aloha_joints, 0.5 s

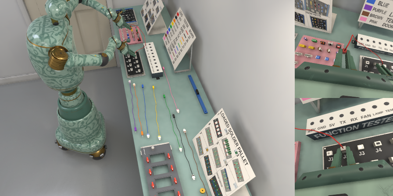R joints 66 -19 -88 54 41 -88 110, 551 152 56, 69 -1 -72, 0 -100 1, 15. L joints 102 72 -112 113 59 -54 77, 554 371 169, 69 1 -73, 0 -100 -1, 11. Torso joints 346. Base. Camera 404 -1641 1448, 9 68 -73, 98 -18 -5
[1.776, 1.251, -1.961, 1.968, 1.024, -0.936, 1.348, 0.10, 1.147, -0.325, -1.544, 0.949, 0.723, -1.543, 1.914, 0.14, 0.346, 0.000, 0.000, 0.000]

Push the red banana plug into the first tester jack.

[1.775, 1.249, -1.962, 1.964, 1.025, -0.933, 1.345, 0.00, 1.150, -0.339, -1.590, 0.901, 0.731, -1.487, 1.917, 0.00, 0.346, 0.000, 0.000, 0.000]
